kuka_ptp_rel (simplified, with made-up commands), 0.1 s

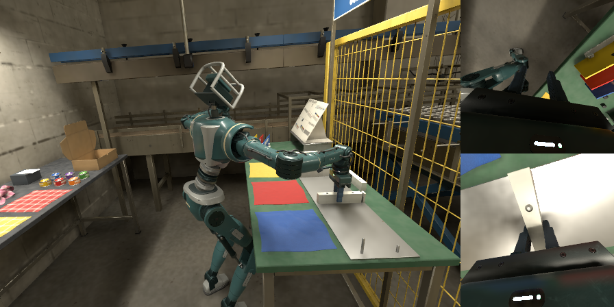R joints 111 96 -115 102 88 -86 37, 339 -524 30, 0 1 -100, 52 86 1, 24. L joints 102 91 -82 131 105 -106 -59, 287 362 154, -1 -1 -100, 98 -18 -1, 42. Torso joints 353. Base. Camera -498 -1112 559, 45 84 -30, 87 -49 -7

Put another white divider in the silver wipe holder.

R: PTP_REL {A1 -0.23, A2 -0.04, A3 -0.19, A4 -0.05, A5 -0.05, A6 0.42, A7 -0.01}
R: GRIP(0.0)
